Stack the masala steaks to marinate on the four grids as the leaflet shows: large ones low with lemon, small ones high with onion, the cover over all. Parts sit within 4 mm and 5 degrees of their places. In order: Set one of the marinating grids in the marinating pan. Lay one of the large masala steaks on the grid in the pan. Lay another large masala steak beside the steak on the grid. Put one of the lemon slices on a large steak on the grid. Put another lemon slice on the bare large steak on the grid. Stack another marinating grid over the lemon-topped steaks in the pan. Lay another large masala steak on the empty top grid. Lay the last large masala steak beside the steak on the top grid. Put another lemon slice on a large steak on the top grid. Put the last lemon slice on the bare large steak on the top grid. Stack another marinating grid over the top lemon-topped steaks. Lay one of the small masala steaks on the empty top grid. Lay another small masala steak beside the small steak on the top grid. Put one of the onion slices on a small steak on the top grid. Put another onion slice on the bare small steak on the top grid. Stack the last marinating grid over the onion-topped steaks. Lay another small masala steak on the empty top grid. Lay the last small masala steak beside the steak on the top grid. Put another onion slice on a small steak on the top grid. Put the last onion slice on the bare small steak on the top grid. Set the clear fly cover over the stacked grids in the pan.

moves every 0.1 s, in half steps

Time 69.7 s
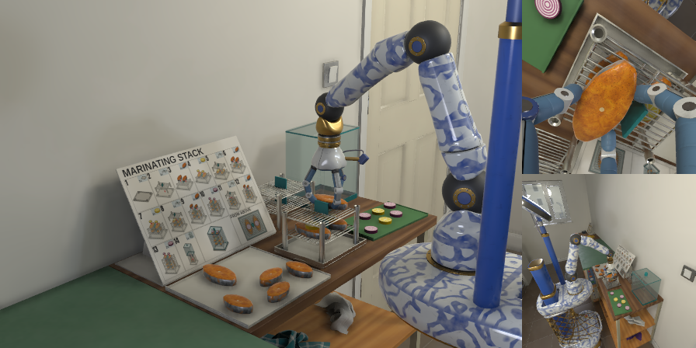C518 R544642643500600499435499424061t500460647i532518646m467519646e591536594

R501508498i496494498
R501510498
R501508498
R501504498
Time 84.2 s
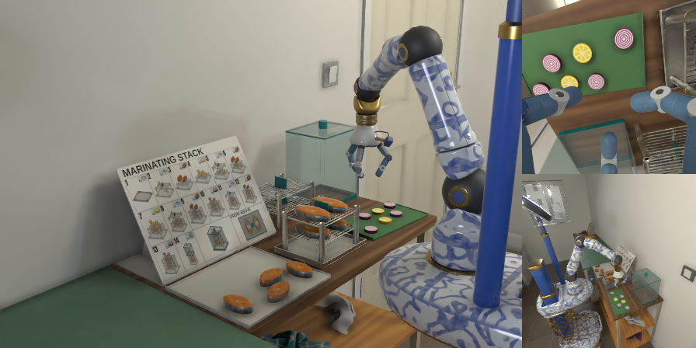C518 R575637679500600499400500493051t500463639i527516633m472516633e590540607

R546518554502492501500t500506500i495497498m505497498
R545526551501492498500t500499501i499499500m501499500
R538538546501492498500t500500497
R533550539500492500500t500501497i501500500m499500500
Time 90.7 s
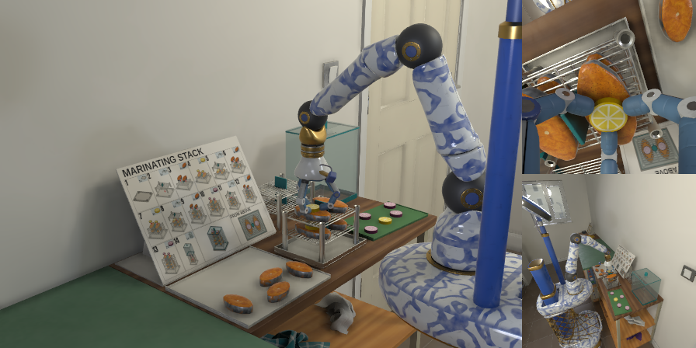C518 R532645630500600500400500506033t500475632i521512633m479512632e584537587

hold
Rm503498498
Rm503498499
Rt500501500i499499500m501499500
Rt500499500i501500500m500501500
Rt500498500i501501500m499501500
Rt500498500i502501500m498501500
Rt500497500i503502500m497502500
Rt500496500i504503500m496503500
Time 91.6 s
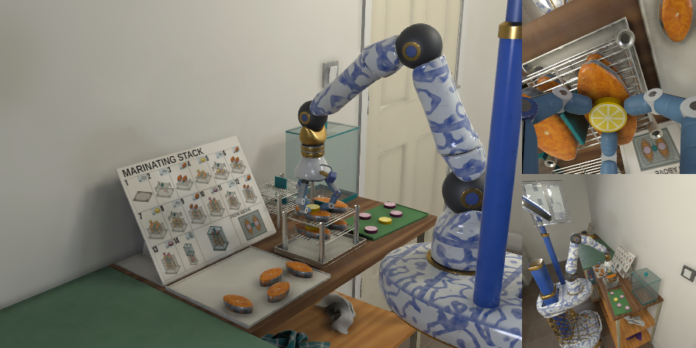C518 R532645630500600500400500506038t500472632i523513632m477513632e584537587

Rt500497500i504503500m496503500
Ri504502501m496502501
hold
R500496500m497501501
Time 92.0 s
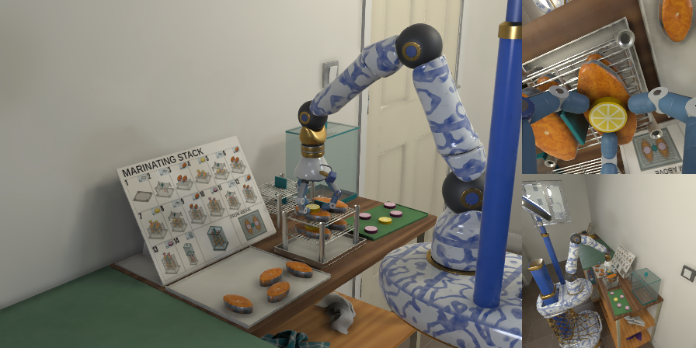C518 R532645630500600500400500506045t500469633i526515632m474515632e584537587

R503476503i502501501
R511456509m499500500
R537458530500506500500i499500500m501499500
R561472550500512500500
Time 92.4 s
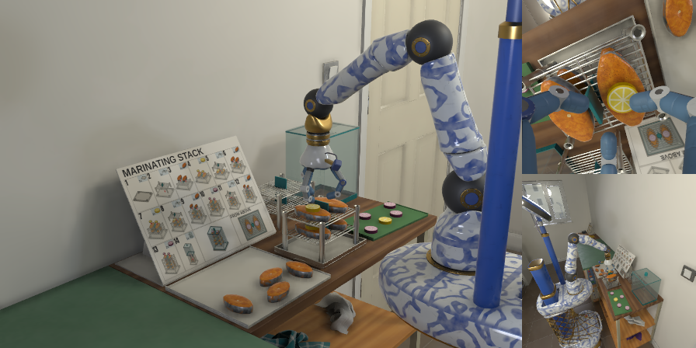C518 R538637634500600500400500509047t500469633i527515633m472516633e590535587

R575492563500514500500
R581502568501514498500m501500500
R583508569501514498500
R583514569501514498500
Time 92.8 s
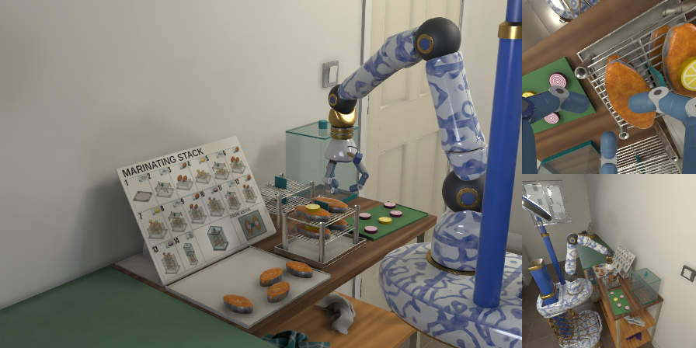C518 R555638648500600500402500519045t500469633i526515633m473515633e595534590

R581520568500516500500
R578526564500516500500
R578538564501514498500e476514533
R573548562503514499500e468520540
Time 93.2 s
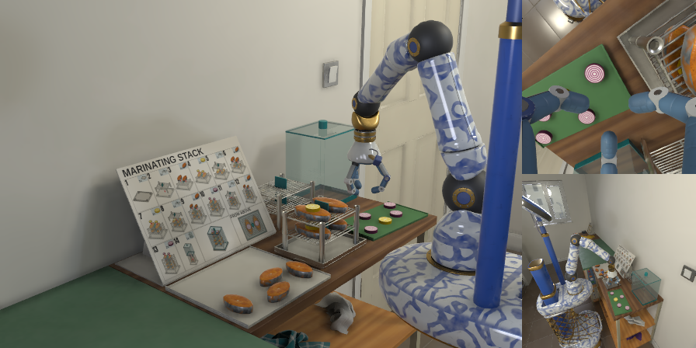C518 R572645662499600500404500530045t500469633i526515633m473515633e592536597

R566556557503514499500
R564564553501516498500
R561570550500516500500
R556570545502514501500
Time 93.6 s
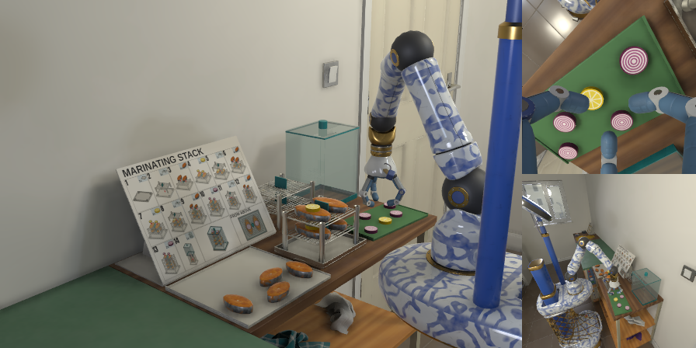C518 R586659673500600499408500540045t500469633i526515633m473515633e586542610

R541560534502510501500
R528550521
R513528510503502499500
hold
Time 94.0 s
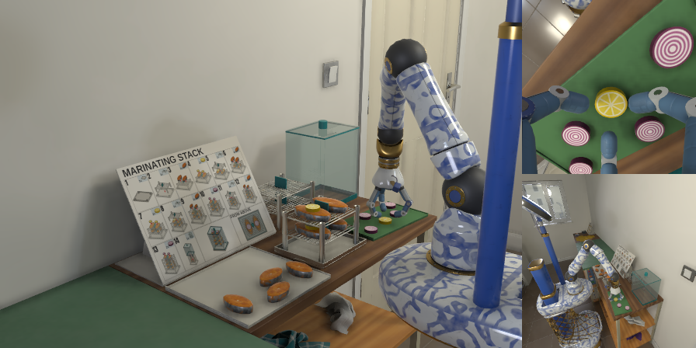C518 R591668677500600500410500543045t500469633i526515633m473515633e585548620

R498500499
hold
hold
hold
R498512499
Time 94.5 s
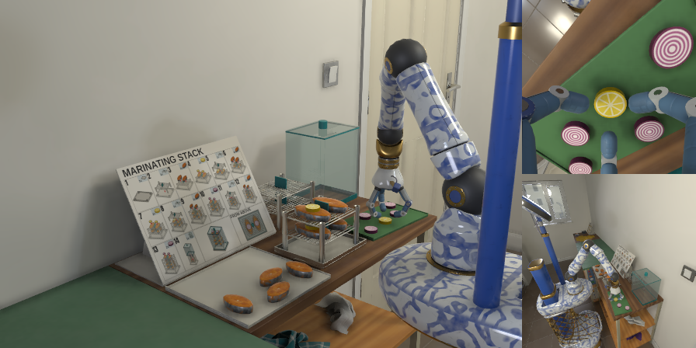C518 R591668677500600501410500543045t500469633i526515633m473515633e585548619

R498526499498502499500
R498530499
R498524499
R501512498
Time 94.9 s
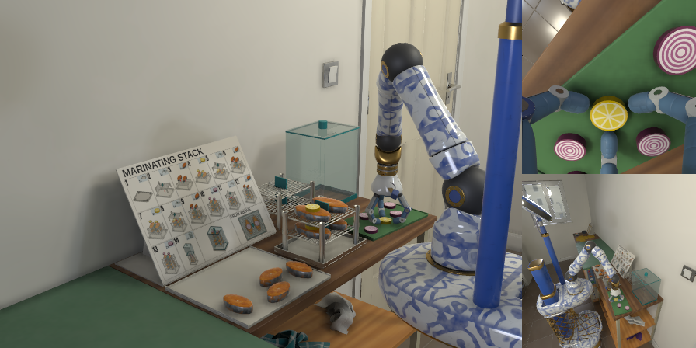C518 R590673677500600500410501544045t500469633i526515633m473515633e583551623

hold
R500502500
hold
Rt500501500i498499500m502499500
Rt500503500i496498500m504498500
hold
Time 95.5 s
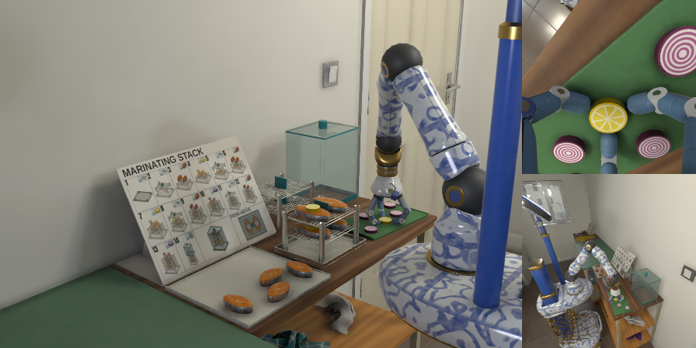C518 R590673677500600500410500544041t500471633i525514632m475514632e583551623

Rt500504500i496498500m504498500
Rt500505500i496498500m504498500
Ri496498500m504498500
Rt500499500i496498500m500500501
Rt500500499i498498499m502498499
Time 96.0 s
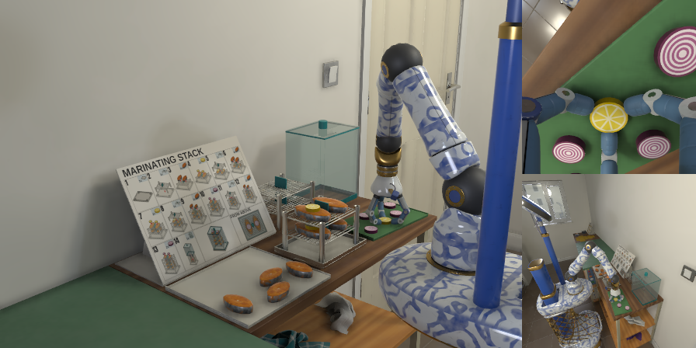C518 R590673677500600500410500544035t500474633i521513633m478513632e583551623

Rt500502498i496498498m504497498
Ri497498498
R502498501t500503499i496498498
R502482501
